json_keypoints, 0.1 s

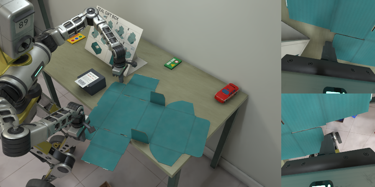R 347 -166 789, 1 0 -100, -19 -98 0, 0. L 432 269 792, 1 1 -100, -19 -98 -1, 0. Base. Camera 757 -821 1818, -13 69 -71, 98 18 -1
{"right": {"points": [345.9, -166.2, 909.2, 348.6, -156.6, 789.2, 344.8, -176.3, 789.2]}, "left": {"points": [431.1, 268.1, 912.1, 430.3, 259.1, 792.1, 434.1, 278.8, 792.2]}, "base": [0.0, 0.0, 0.000]}

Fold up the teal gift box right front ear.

{"right": {"points": [347.1, -163.3, 918.2, 349.7, -153.3, 798.2, 345.8, -173.4, 798.2]}, "left": {"points": [429.8, 263.1, 918.7, 428.2, 253.6, 798.6, 432.0, 273.2, 798.7]}, "base": [-0.1, -0.1, 0.000]}
